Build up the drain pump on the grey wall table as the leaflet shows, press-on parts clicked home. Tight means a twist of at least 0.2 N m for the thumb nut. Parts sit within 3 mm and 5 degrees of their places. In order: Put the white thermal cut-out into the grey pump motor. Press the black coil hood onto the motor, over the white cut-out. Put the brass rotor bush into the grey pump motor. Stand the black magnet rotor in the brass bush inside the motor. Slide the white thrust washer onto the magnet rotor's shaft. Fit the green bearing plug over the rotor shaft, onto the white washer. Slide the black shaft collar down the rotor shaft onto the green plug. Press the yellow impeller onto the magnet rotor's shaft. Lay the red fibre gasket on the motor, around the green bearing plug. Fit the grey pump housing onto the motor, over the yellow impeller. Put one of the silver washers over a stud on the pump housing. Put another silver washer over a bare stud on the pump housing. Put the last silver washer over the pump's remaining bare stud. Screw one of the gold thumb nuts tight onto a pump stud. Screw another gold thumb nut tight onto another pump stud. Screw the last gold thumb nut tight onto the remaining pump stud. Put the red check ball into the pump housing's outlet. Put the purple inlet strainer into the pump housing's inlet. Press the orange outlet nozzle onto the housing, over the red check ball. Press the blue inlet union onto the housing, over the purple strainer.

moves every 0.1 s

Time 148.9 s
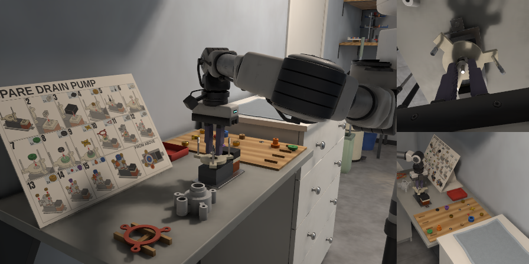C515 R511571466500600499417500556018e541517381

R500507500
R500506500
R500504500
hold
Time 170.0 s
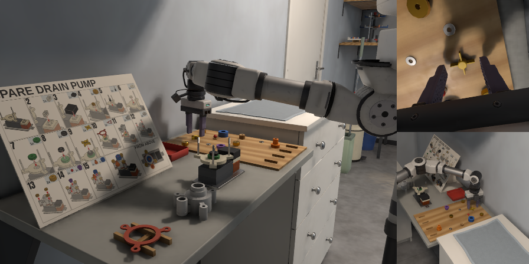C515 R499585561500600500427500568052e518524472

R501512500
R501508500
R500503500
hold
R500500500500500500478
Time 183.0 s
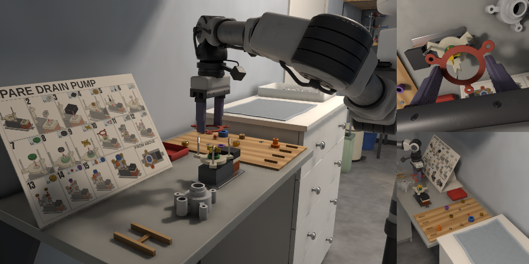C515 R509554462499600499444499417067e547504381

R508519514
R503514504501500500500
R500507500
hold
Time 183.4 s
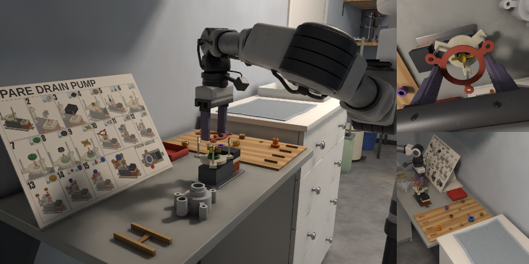C515 R511560466499600500444500417067e545506382

hold
hold
R500502500
R500504501500499500500
R500505501
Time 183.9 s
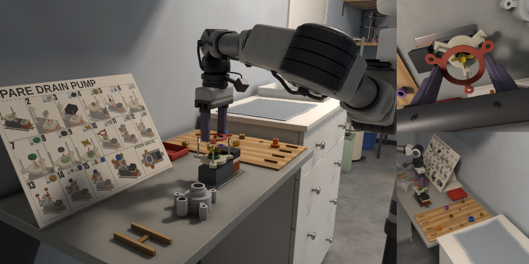C515 R511560466499600500444499417067e545507382

R500504500
R500504500
R500504500
R500504500
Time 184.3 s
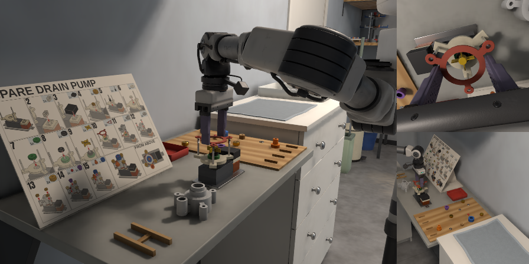C515 R511562466500600500445500417067e544507382

R500503500
hold
hold
R500503500
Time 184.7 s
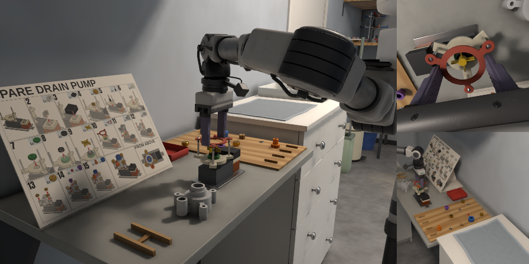C515 R511563466499600500445499417067e544508382

R500507500
R500511500
R500513500
R500513500
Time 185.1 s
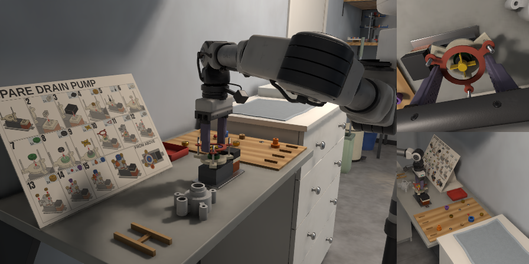C515 R511568466499600500445499417067e544509382

R500513500
R501513500
R500513501
R500509500
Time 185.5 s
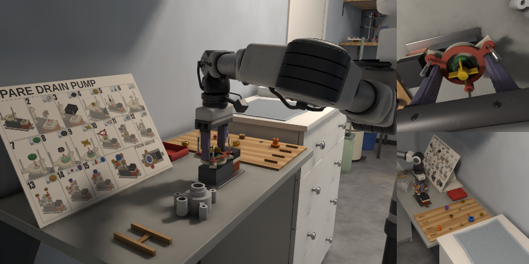C515 R511573466499600499445499417067e543511381

R500505500
hold
hold
R500501500500500499510
R500501500500500499509
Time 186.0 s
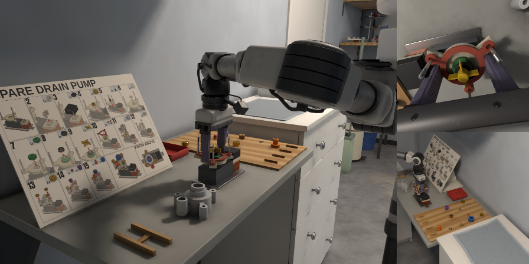C515 R511574466500600500445500417067e543512381

hold
hold
hold
hold
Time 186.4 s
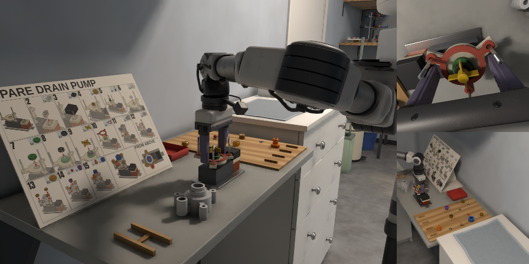C515 R511574466500600500445500417076e543512381

R500498500
R500493500
R500486500
R500474500
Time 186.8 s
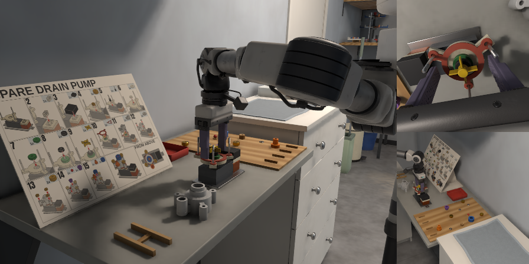C515 R511570466500600500445500417076e543511381

R499465498500500500474
R497461490
R495463480
R492476467
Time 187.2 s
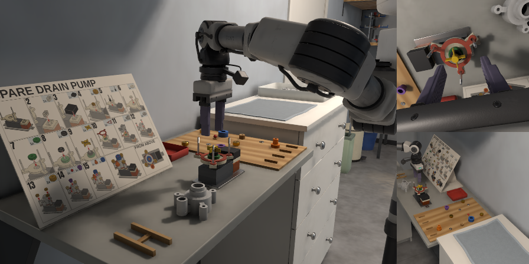C515 R509554460500600500445500417050e548505380

R490492457
R488505451
R488511451
R489519454
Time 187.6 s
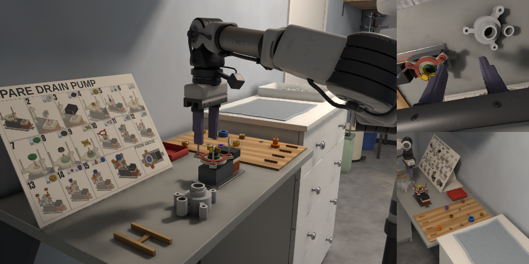C515 R505556440500600500445500417050e558510370

R490526459
R492531470e513522487
R495533481e507522491
R498528491
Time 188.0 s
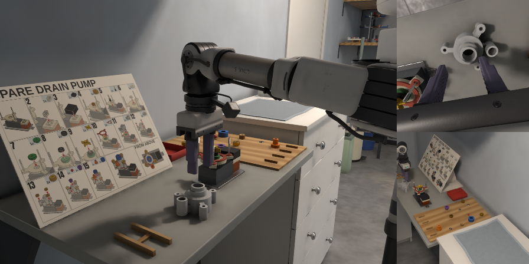C515 R502569429500600500445501417050e564519364

R500520496
R500510500
hold
hold
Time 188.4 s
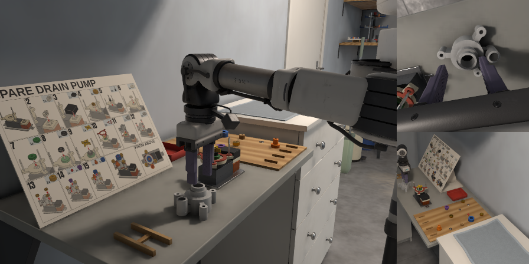C515 R502573429500600500445500417050e565522364

hold
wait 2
R499504497
R498508496
R498513496500500501500
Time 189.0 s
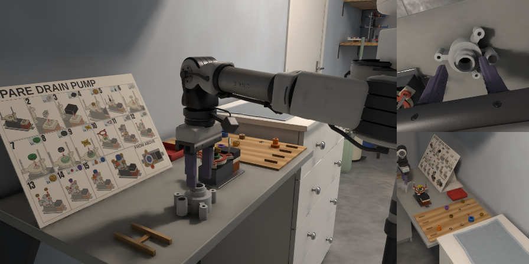C515 R501575427500600500445500417050e565522363

R498515497
R499514498
R500510500500500500478
R500505500
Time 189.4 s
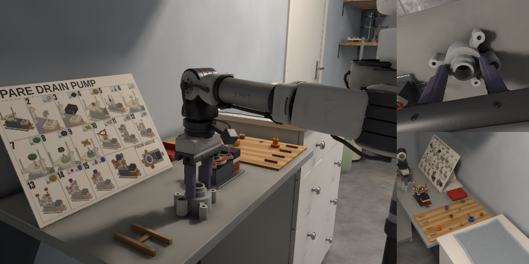C515 R501581427499600500445499417050e565525363

hold
hold
hold
hold
R500499500
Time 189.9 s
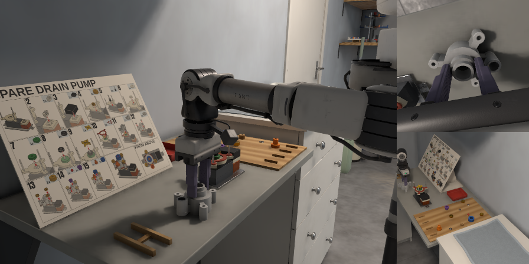C515 R501581427499600500445499417036e565525363

R500493500
R500485500500498500500
R500474501500491500500
R501467503500483500500
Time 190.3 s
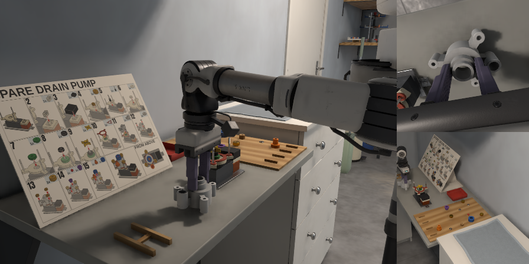C515 R501575427499600500449500414036e566522363

R501465505500477500500
R502467506500473500500
R502469508500472500500
R503470511500471500500
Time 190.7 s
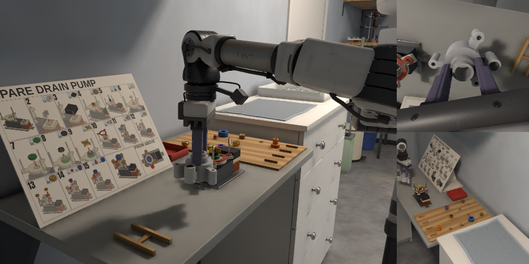C515 R502560429499600500484499401036e566512366

R503471515501471500500
R504473517501471500500
R505477520500471500500e492485511
R506480524500471500500e487492511
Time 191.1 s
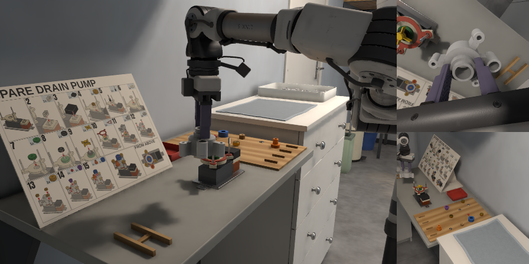C515 R503549437499600500526500403036e564502370

R507484527501471500500e487491512
R508486529501471500500e485493512
R508490530500471500500e484493513
R507493530500472500500e481498514
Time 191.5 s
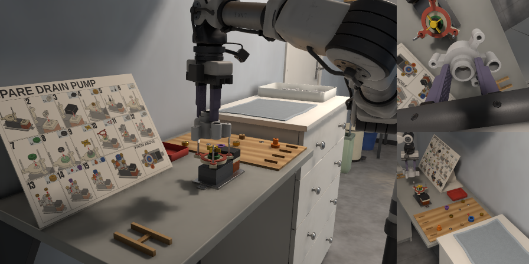C515 R507543449499600500563500422036e558499375

R508495531500471500500e482496515
R508499531501472500500e480501515
R508507530501474500500e482500514
R507516526501478500500e482506512
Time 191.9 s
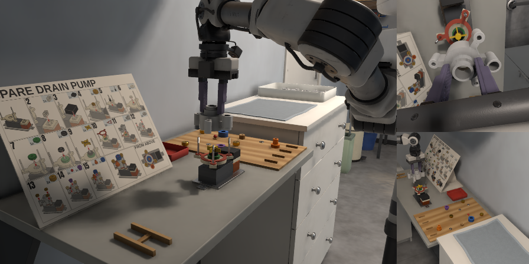C515 R510543461499600500588501453036e550499382

R504518517501487500500e483514507
R502517507500495500500e489516500
R500510501
hold
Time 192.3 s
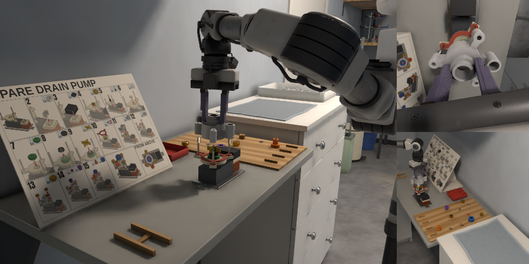C515 R511550466499600500593501464036e545503383

hold
R501502500500500499500
R501504501500501499500
R500504501
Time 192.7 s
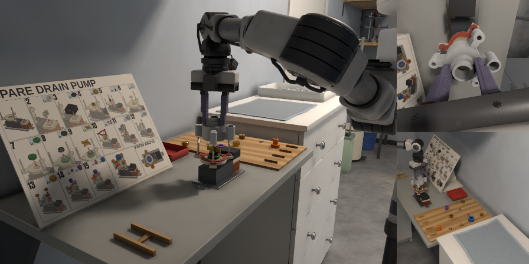C515 R511551466500600500593500463036e545503383

R500504500
R500504500
R500504500
R500503500
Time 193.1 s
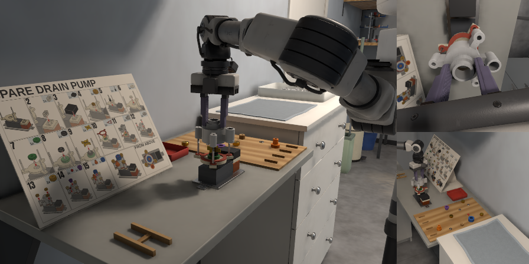C515 R511552466500600499593500463036e545504383

R500503500
hold
hold
hold
R500503500
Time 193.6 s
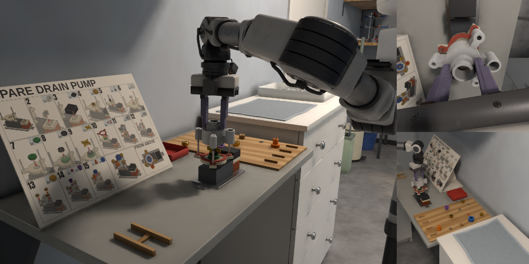C515 R511553466500600500593500463036e545504383

R500507500
R500510500
R500511500
R500512500
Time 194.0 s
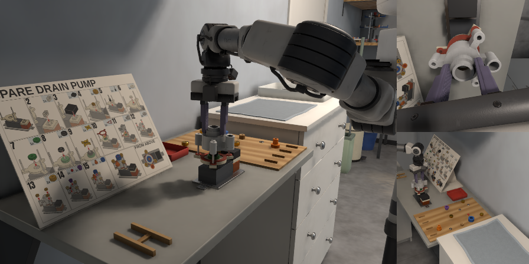C515 R511558466500600499593500463036e544506383

R500512500
R500512500
R500511500
R500509500
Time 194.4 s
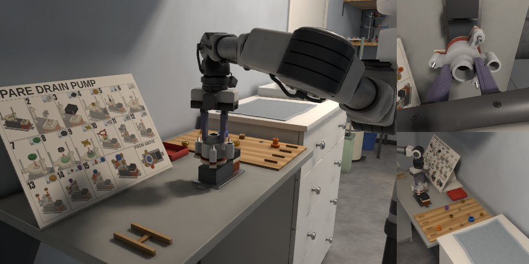C515 R511563466500600499593500463036e544508382

R500505500
hold
hold
R500501500500500500510
hold
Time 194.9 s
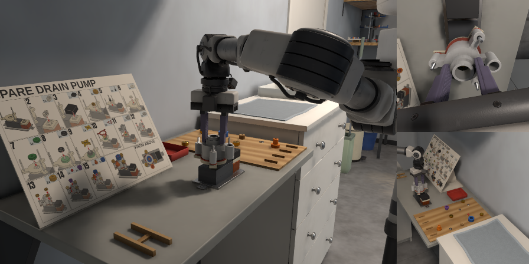C515 R511563466500600499593499463038e544508382

hold
hold
R500496500
R500489500
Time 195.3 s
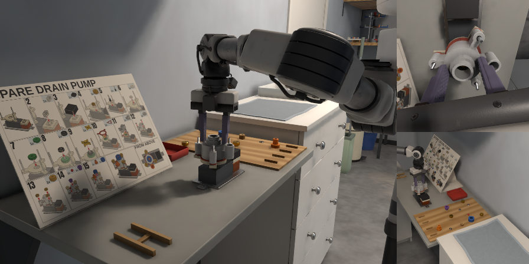C515 R511562466500600499593500463046e544508382

R500479504500500500477
R500469511
R500471525500502500500e486486522
R500484542500504500500e475490534
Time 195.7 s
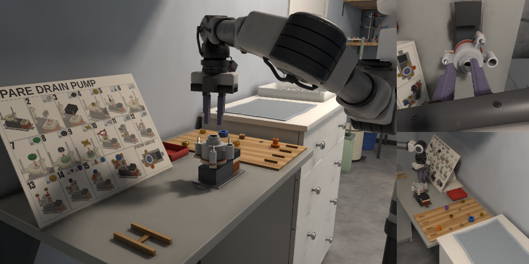C515 R511552471500600500593500462024e542503387

R500499552500505500500
R499508555500505500500
R500511555500505500500
R500512555500506500500
